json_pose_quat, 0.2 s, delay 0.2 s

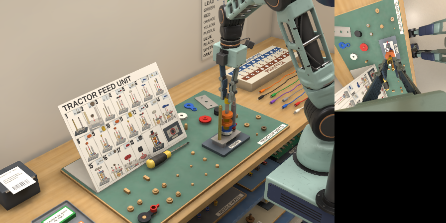R 420 -81 1013, 0 1 -100, -100 0 0, 20. Base. Camera -379 981 1748, 62 -60 -52, -71 -70 -4
{"arm": {"position": [0.420, -0.081, 1.013], "rotation": [0.004, -0.708, 0.706, 0.005], "gripper": 0.020}, "base": [0.000, 0.000, 0.000]}

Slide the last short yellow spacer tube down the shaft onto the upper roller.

{"arm": {"position": [0.420, -0.080, 0.975], "rotation": [0.005, -0.708, 0.706, 0.004], "gripper": 0.000}}
